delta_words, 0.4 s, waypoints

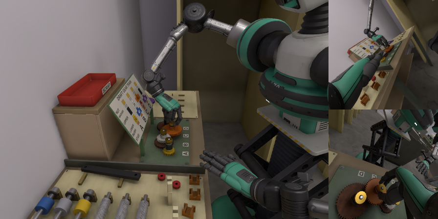R 18 468 768, -2 100 -1, 89 1 -46, 20, tips 13 29 124, 24 64 126, 6 65 126, -10 43 56, -22 41 51. L 171 495 439, -24 88 40, 47 47 -75, 29, tips 55 -104 74, 26 -142 100, 5 -153 102, -18 -145 97, -40 -122 85. Base. Camera 547, -2 47 88, 100 3 0

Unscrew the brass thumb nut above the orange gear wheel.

R down 1 away 1 cw 13 open 4t501497500i500501500m500502500r500499501l500500500 L away 1t500500499i500498497m500500500r500500500l500500500 B500500500
